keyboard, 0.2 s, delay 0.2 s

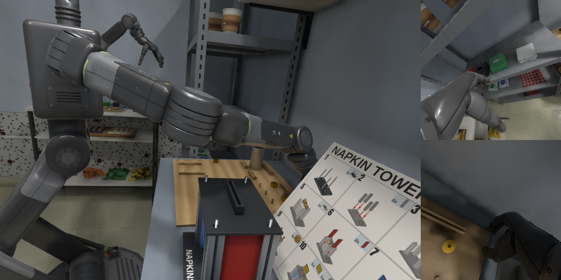R 337 348 579, 0 100 0, 100 0 8, 36, tips 14 21 124, 24 72 125, 6 73 125, -10 40 66, -22 39 60. L -324 -1 1279, 0 100 0, -89 0 -46, 96, tips 15 12 123, 21 -106 124, 4 -106 125, -13 -107 122, -28 -104 102. Base. Camera 399, 3 30 95, 100 -9 0

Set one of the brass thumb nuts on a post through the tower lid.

R> a3 r7 w3 e5 x1
